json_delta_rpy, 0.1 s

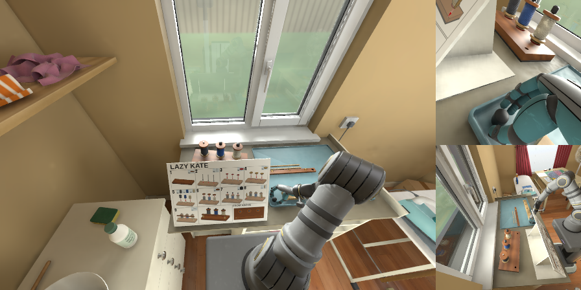R 338 -154 22, -15 31 -94, 89 45 0, 27, tips 13 20 105, 18 59 105, 3 59 105. Base. Camera 22 153 717, 72 -5 -69, -6 -100 0

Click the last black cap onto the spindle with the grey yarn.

{"arm": {"grip": 0.30, "thumb": {"thumb_x": 0.1, "thumb_y": 2.9, "thumb_z": 0.0}, "index": {"index_x": 0.0, "index_y": -2.0, "index_z": 0.0}, "middle": {"middle_x": 0.0, "middle_y": -3.0, "middle_z": 0.0}}}
